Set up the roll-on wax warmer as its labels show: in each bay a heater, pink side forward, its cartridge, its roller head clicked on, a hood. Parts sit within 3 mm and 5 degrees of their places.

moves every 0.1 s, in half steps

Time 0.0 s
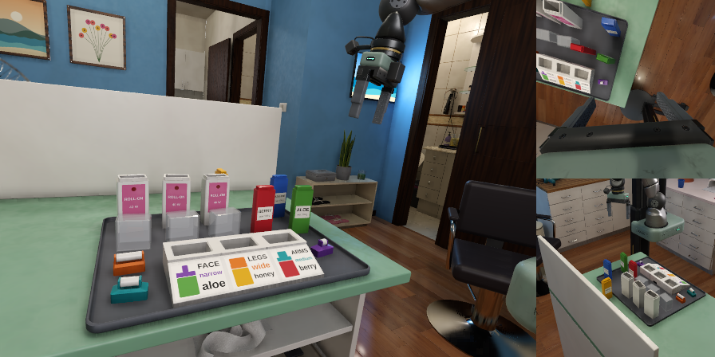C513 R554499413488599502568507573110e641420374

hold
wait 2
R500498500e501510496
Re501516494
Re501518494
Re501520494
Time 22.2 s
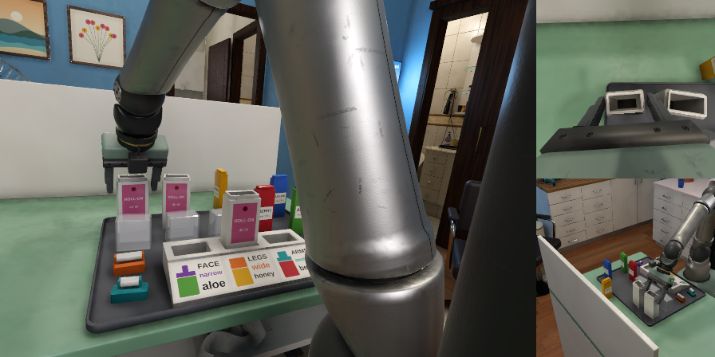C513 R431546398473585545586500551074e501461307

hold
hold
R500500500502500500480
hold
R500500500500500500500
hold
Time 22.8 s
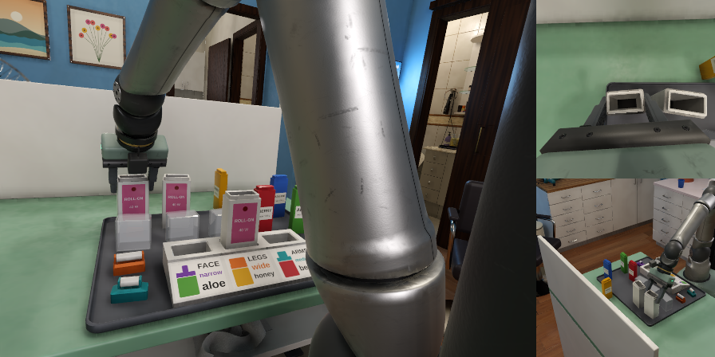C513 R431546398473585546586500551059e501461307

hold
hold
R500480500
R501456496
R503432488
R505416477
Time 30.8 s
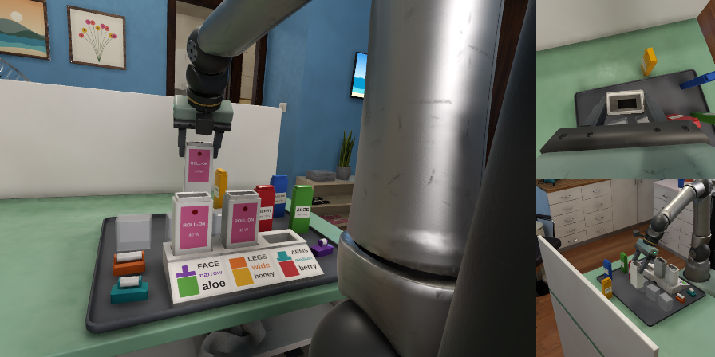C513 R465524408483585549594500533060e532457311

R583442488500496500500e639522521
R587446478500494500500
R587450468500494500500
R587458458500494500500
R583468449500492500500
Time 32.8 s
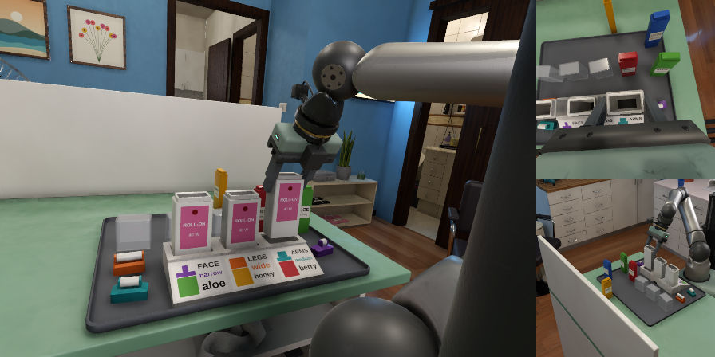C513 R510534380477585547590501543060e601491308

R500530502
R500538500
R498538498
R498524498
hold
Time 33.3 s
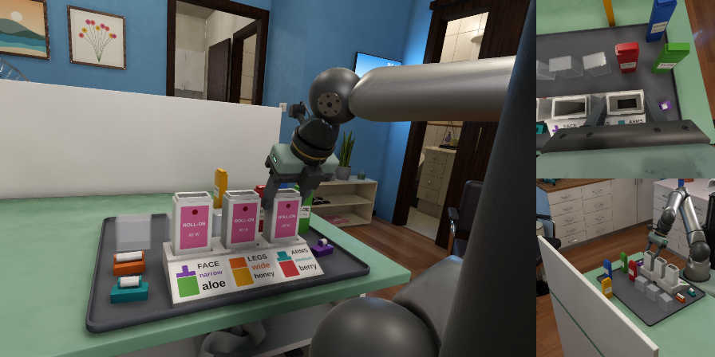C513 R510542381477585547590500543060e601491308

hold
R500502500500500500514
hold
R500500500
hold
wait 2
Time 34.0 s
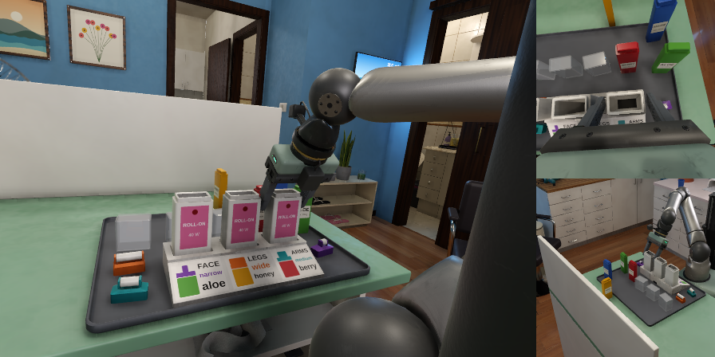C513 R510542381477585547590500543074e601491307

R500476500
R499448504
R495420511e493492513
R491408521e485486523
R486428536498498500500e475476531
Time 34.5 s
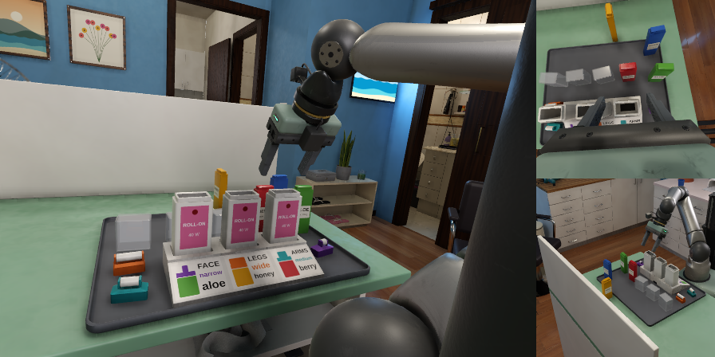C513 R508524384477585547590500544074e599489310

R480464553
R474510572498496500500
R472544578498494498500
R477556569498496498500
R483550549
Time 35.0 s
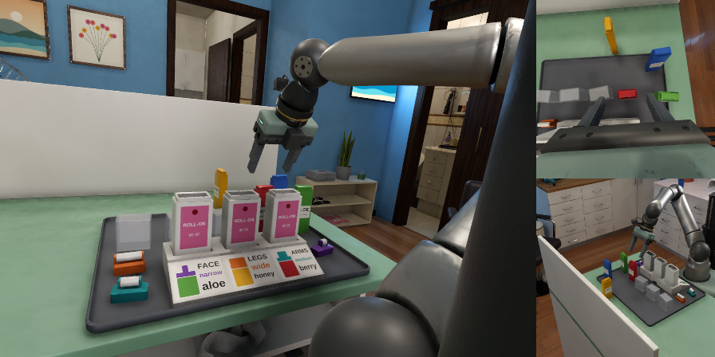C513 R502531402477587544588500547074e590483323

R490536526e492502525
R496522509e499506512
Re502502502
hold
R500500500
hold
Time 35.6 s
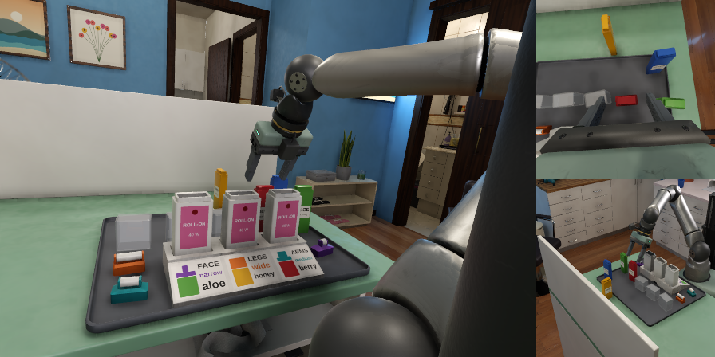C513 R501535404477587544588500547074e589483326

R500504500500500500488
R500516500
R500530500
R500536500
R498532500
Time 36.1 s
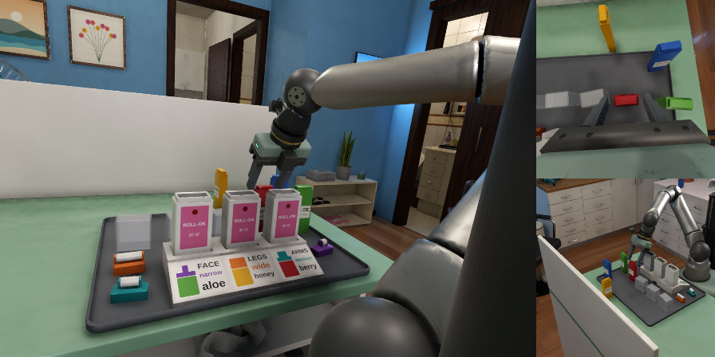C513 R501541404477587544588500547062e589483327

R500520500
hold
hold
hold
R500500500500500500476
hold
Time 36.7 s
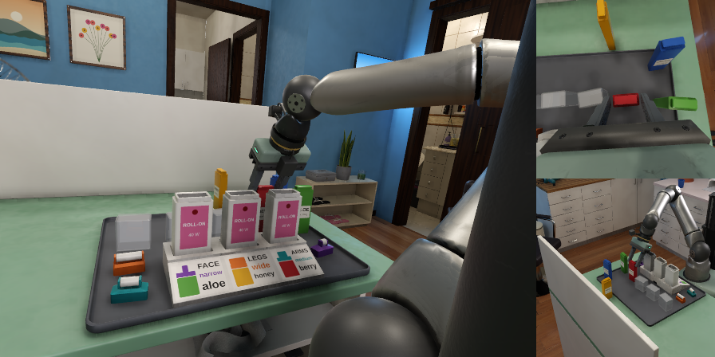C513 R501543404477587544588500547045e589483327

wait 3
R500500500500500500492
hold
hold
R500480500
R500456498
R501428494
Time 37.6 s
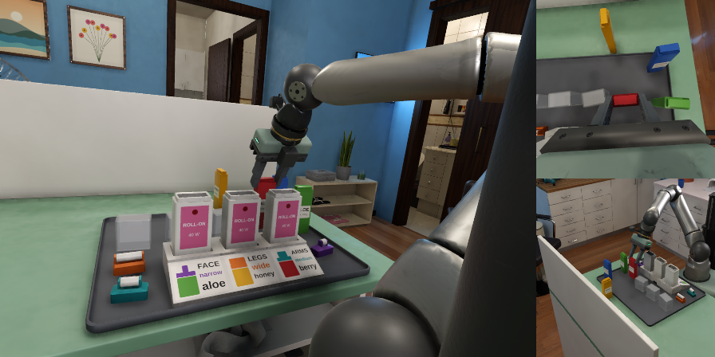C513 R501536404477587544588500547045e589483326

R504410493
R507402485500502500500e499496487
R510402475e502496484
R515410458e506498475
R521422443500502500500e512500466
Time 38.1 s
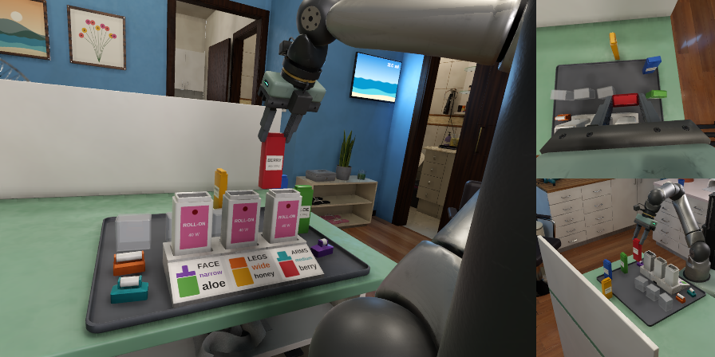C513 R504511396477587544589500546045e589482321

R526444428500504502500e522508458
R528466422500504502500e529516453
R525490434e529520461
R518508455e522518474
R510516475e513512487
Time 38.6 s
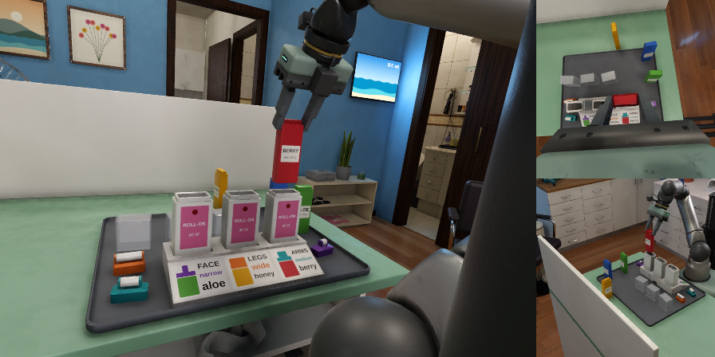C513 R510506380477586545590501544045e596486310

R502512490e507506495
R500506498e502502500
R500504500500502500500
hold
R500500500500500500500
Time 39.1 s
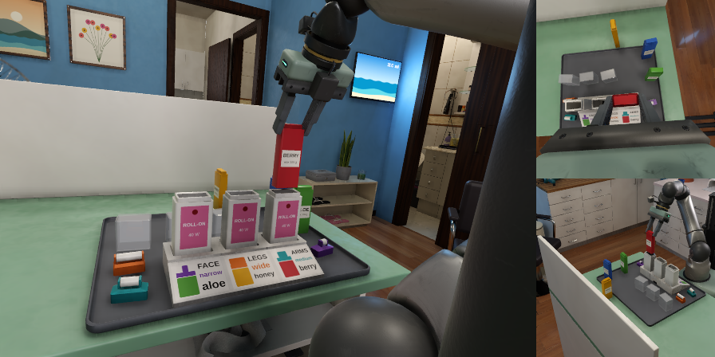C513 R510507379478587545590501543045e597486310

R500500500
R500512500
R500526500
R502538500
R500550500
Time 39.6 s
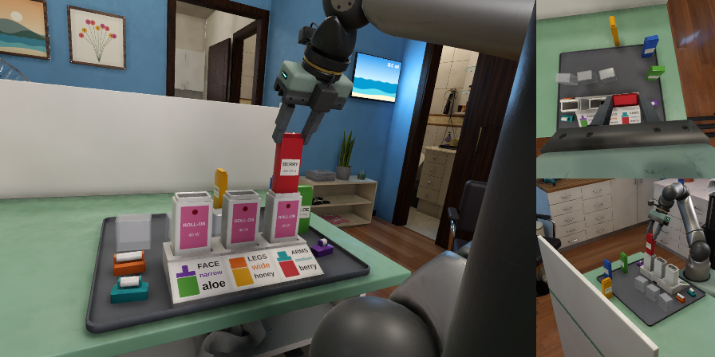C513 R510512379477586546590501543045e598488309

R500570500
R500582500
R500584500e511516505
R498578500e509514506
R498564500
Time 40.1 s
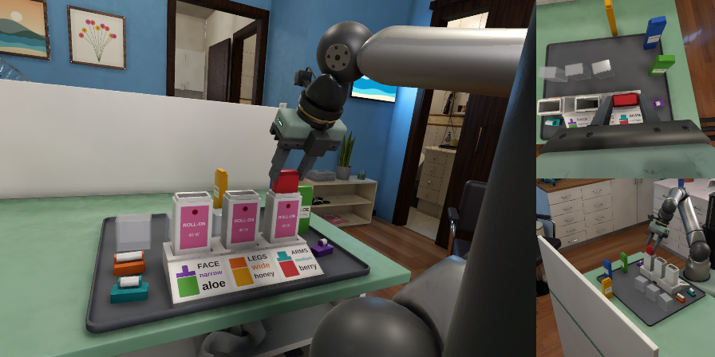C513 R510530379477586546590501543045e601491308

R500548500
R500532500
hold
R500508500
R500504500
R500502500
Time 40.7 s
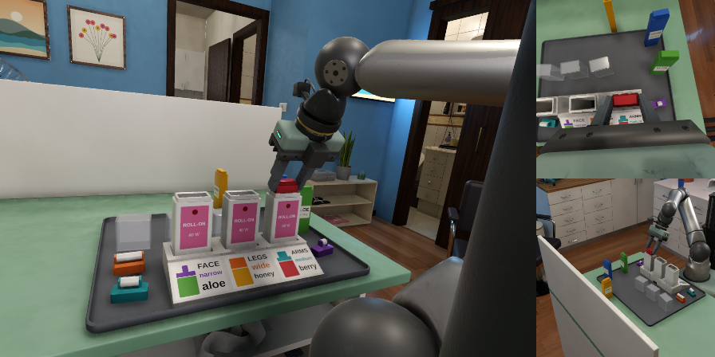C513 R510533379477586546590501543045e602492308

hold
hold
R500502500498500500517
hold
hold
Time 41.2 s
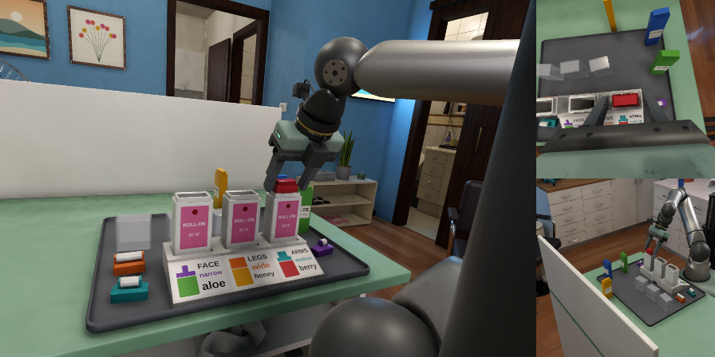C513 R510533379477586545590501543062e602492308

hold
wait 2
R500480500
R500456502
R504436509
R509430523
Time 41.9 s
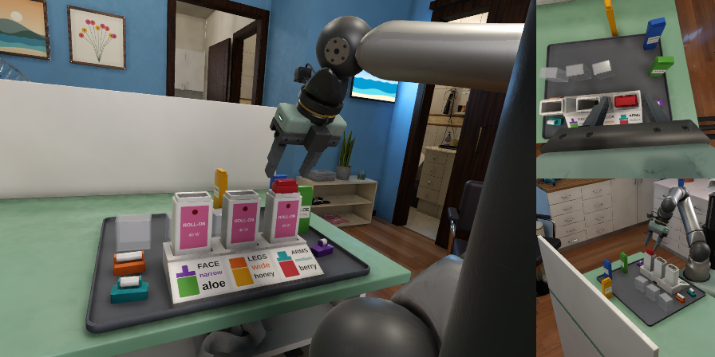C513 R510525380477587545590501543062e600490309

R517450545500504500500
R525484563500506498500e490492525
R532516577500508498500
R534540585500508500500
R534552585502508500500
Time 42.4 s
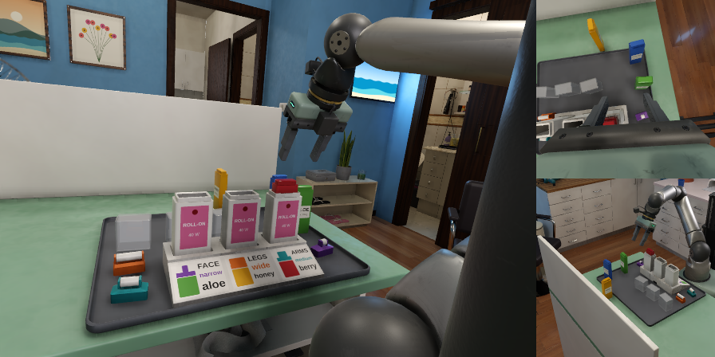C513 R517522398480587545592501539062e598489315

R534554579502508498500
R525548561
R515540542502502500500e503512523
R510528521502502500500e505512513
R503516507
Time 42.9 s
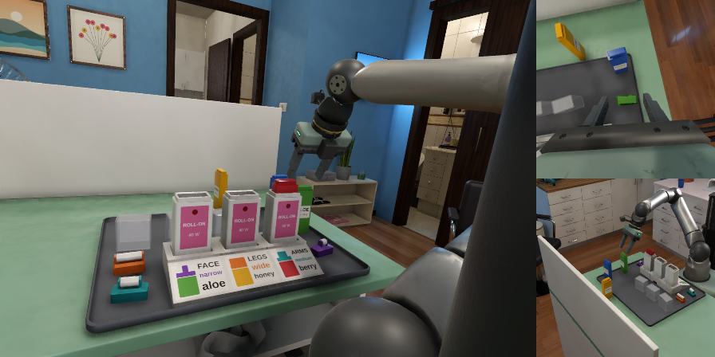C513 R523534412482587547594500535062e598491321

R500506500
hold
hold
hold
R500516500
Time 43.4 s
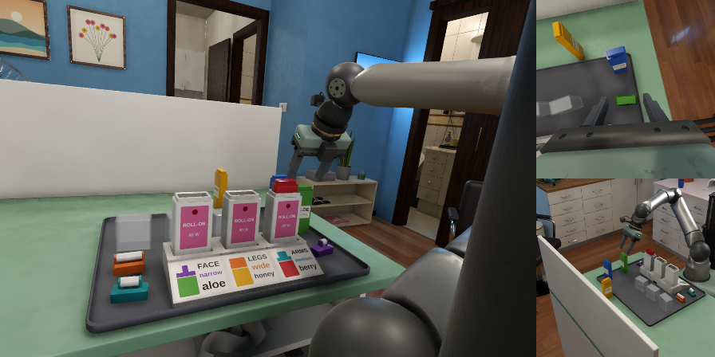C513 R523535412483586547594500535062e598491321

R500532500500502500500
R500538500
R500532500
R500520500
hold
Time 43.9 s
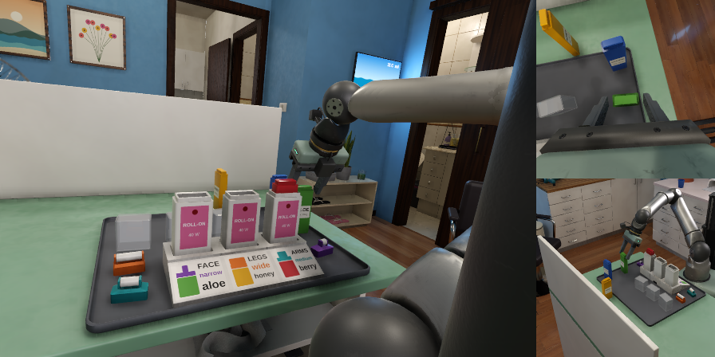C513 R523543412483586547594500534062e598491322

hold
hold
R500500500500500500476
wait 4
R500500500500500500492
hold
hold
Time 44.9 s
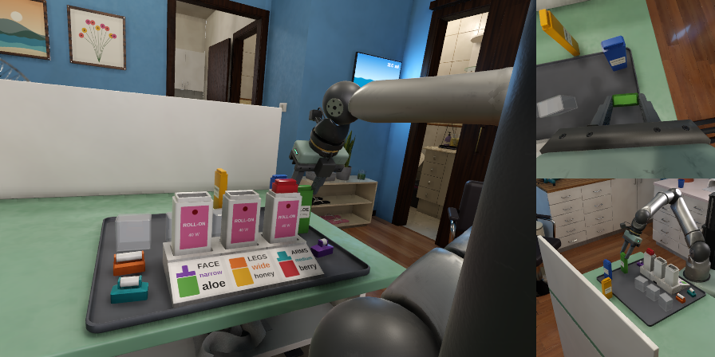C513 R523543412483586547594500534045e599491322

R498478500
R495452497
R487428487
R477412476e485482493
R464410461500498500500
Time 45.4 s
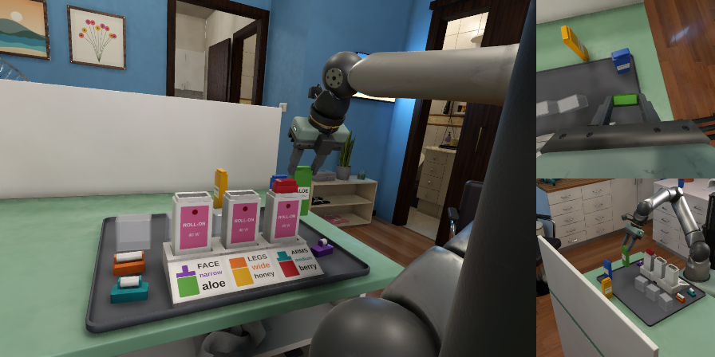C513 R520528409483586547594500534045e596488320

R451420452500496500500
R443432444500496500500
R436442439500496500500
R433450432500496500500
R430456429500496502500e472476498
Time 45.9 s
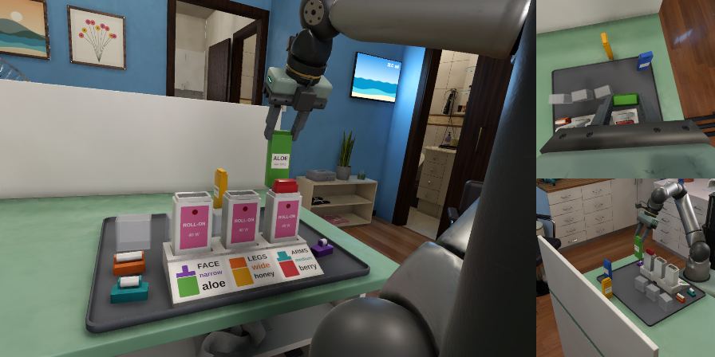C513 R505510393482586547593500537045e588480316

R428464429500494502500e471478502
R426470428498494500500e467474499
R426474426498494500500e462472498
R426478426e462472498
R426488426500496502500
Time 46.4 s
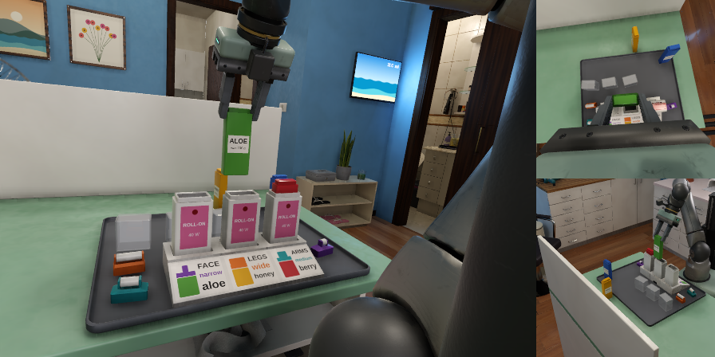C513 R485502373479587545591500541045e579473316

R429498431500496502500
R446516447500496500500
R467528466
R485526484
R495516495
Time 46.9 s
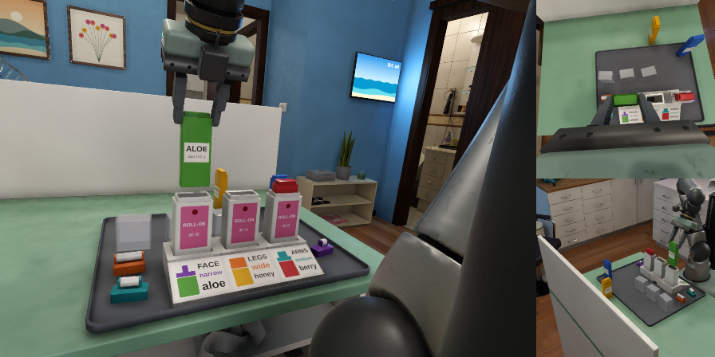C513 R472506361478587545590500543045e572469315

hold
hold
hold
R500514500
R500528500
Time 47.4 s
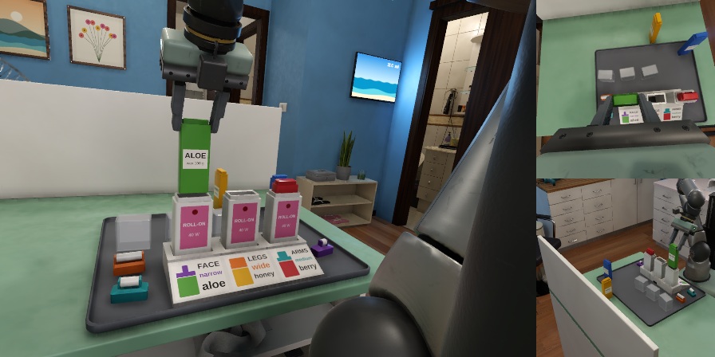C513 R472509361478587545590501543045e572469315

R502540500
R500550500
R500566500e505504503
R500576500
R500578500
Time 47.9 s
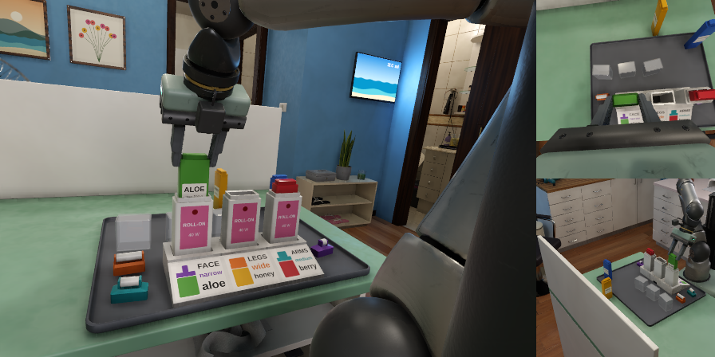C513 R472524361477586545590501543045e573469315

R500574500
R500560500
R500544500
R500526500
hold
R500508500498500500500
R500502500
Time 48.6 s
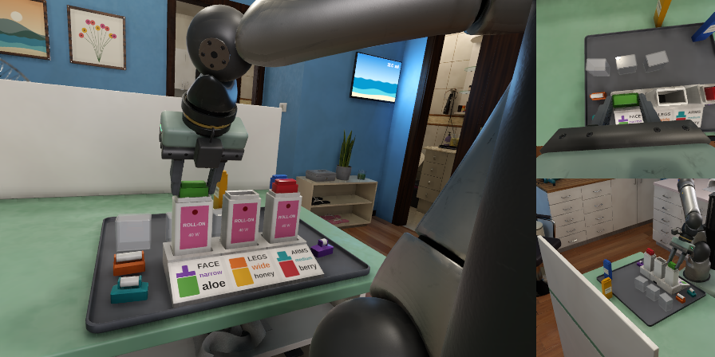C513 R472533361477586545590501543045e572469313

hold
hold
R500500500500500500500
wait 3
R500500500500500500517
hold
hold
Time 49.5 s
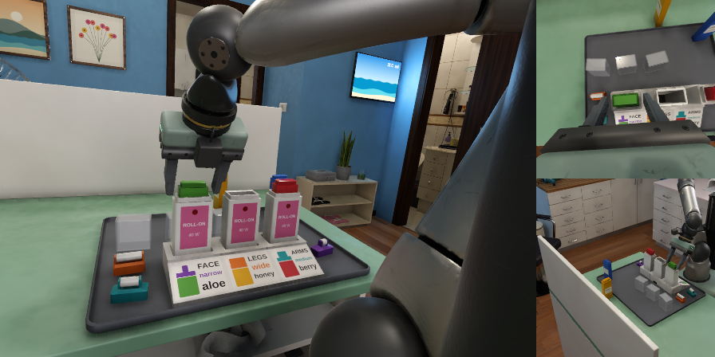C513 R472533361477586545590501543062e572469313

hold
R500480500
R500458502498500500500
R499434512498504500500
R500424527500510500500
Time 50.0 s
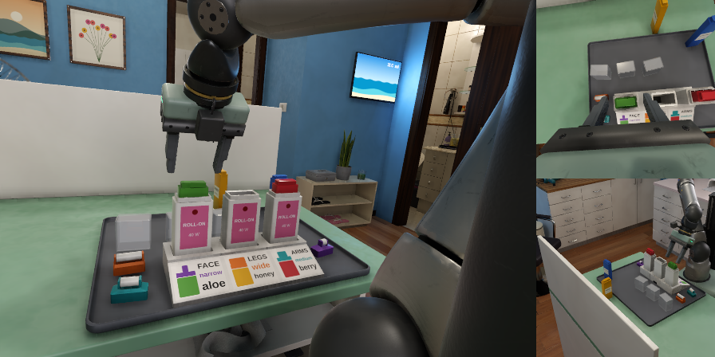C513 R472522363478587545591501541062e572469314

R499438551502522500500
R498464573502532500500
R498492592502542498500
R500512600502550498500
R500524602502556500500
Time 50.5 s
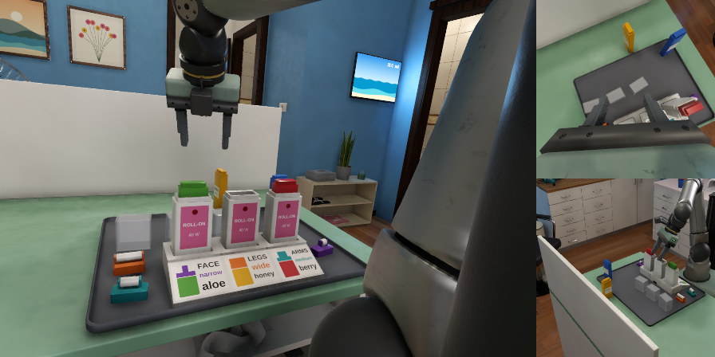C513 R472517385497586551600500506062e554461309

R502526603502558500500
R502526601502560498500
R501526598504560499500
R501526598504560499500
R501524598502560498500
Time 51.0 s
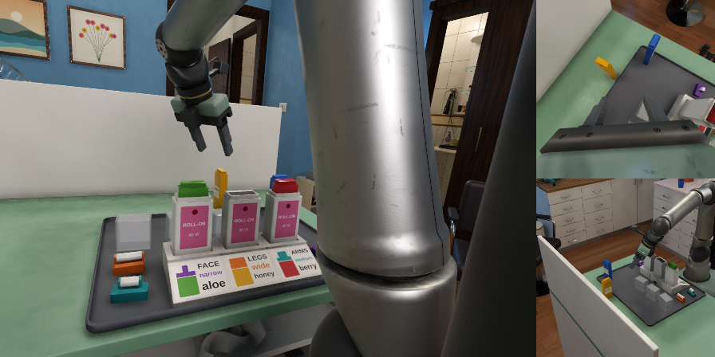C513 R472524412526585545587500451062e509459308

R499526598502558498500e333564559
R499528596502554498500
R498528594502550498500
R498530590502544498500
R497532569502532498500
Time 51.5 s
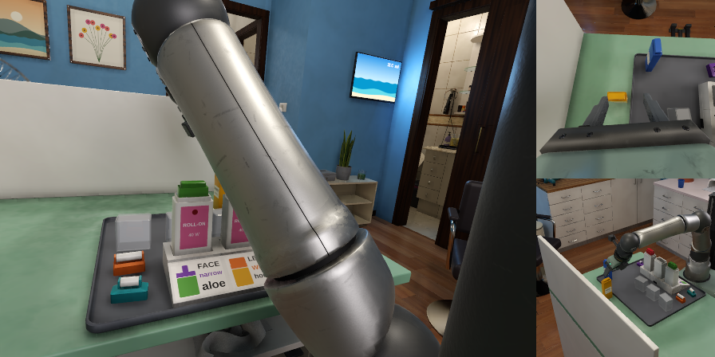C513 R471532438545584529555499416062e475480332

R498528547500520500500
R499518522
R500514508502502500500
hold
hold
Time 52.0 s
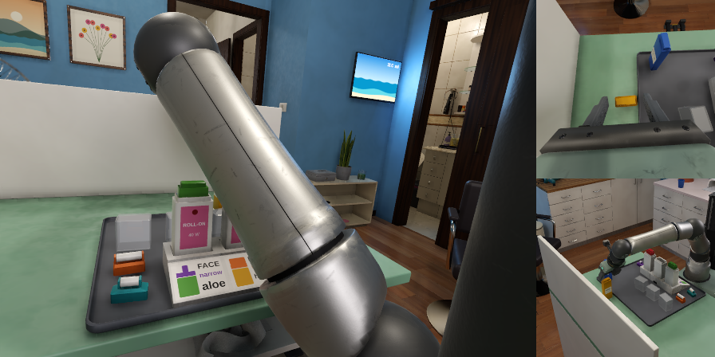C513 R471536442547584527549500413062e472486340

R500500500
hold
R500502500
R500516500
R498530500
R498536500
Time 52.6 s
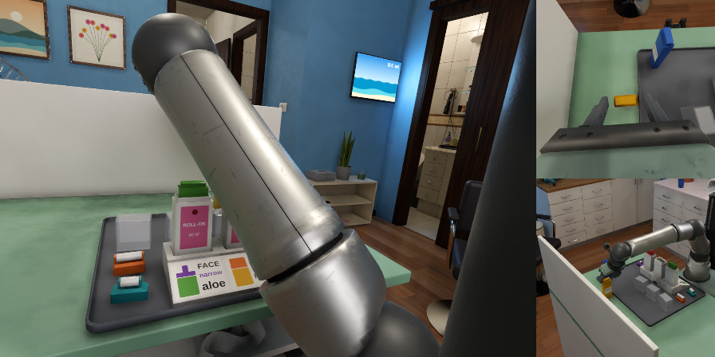C513 R471540442547584527550500413062e471487340

R500532500
R500520500
R500506500
hold
hold
R500500500500500500476
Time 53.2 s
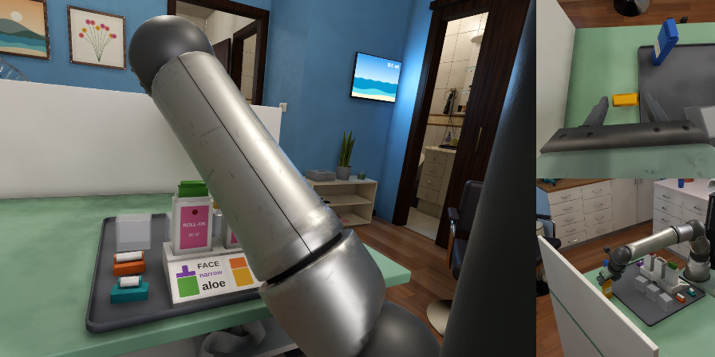C513 R471544442547584527550500413062e470487340

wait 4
R500500500500500500492
hold
hold
R500478500e500500500
R500452498e504494499
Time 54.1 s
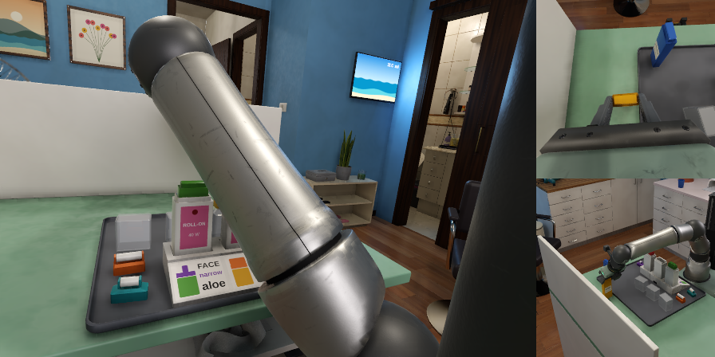C513 R471541442547584527550500413045e470488340

R504424491500494500500e517478489
R509408477500488500500e526462473
R513412458500480500500
R519430443500472500500
R520450437500466500500
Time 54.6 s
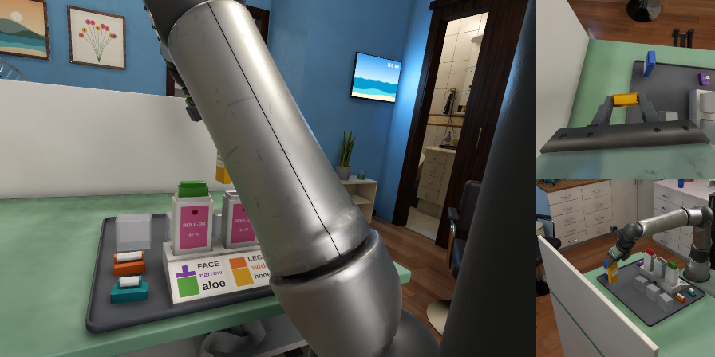C513 R475520432541584535565500424045e479475328

R520468439500464500500
R517480442500464500500
R516482444500464500500
R514484446498464500500
R514484446498464500500
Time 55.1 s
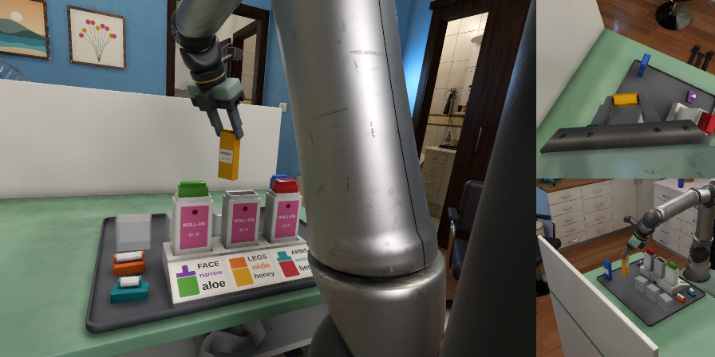C513 R479514416527584547587500451045e505460311

R514484448500464500500
R514484448500464500500
R514486448500464500500
R514484448500464500500
R514484448498464500500
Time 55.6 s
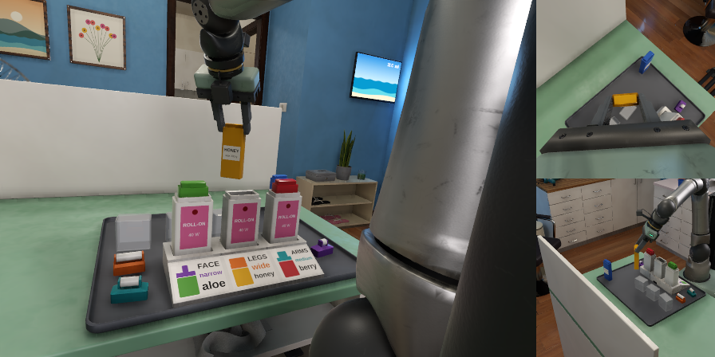C513 R483510402509584554599500484045e540458308

R514484446498464500500e611522508
R515484444500464500500e607530509
R515484444500464500500
R515484442498464500500
R516484438498464500500
